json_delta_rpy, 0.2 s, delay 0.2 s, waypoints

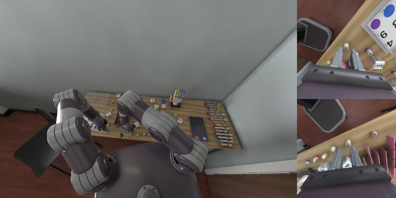R 328 92 75, 0 -1 -100, 46 89 -1, 27. L 391 312 73, 0 0 -100, 96 28 0, 26. Base. Camera 16 -8 902, 60 -9 -79, -15 -99 0

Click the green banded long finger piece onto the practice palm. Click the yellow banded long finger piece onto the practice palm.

{"right": {"position": {"x": -2.3, "y": 4.5, "z": -1.5}, "rotation": {"roll": 0.4, "pitch": 0.1, "yaw": -0.3}}, "left": {"position": {"x": 1.0, "y": -1.1, "z": 0.8}, "rotation": {"roll": 0.3, "pitch": 0.4, "yaw": -0.3}}, "base": {"forward": -0.3, "left": 0.1, "turn_left": 0.1}}
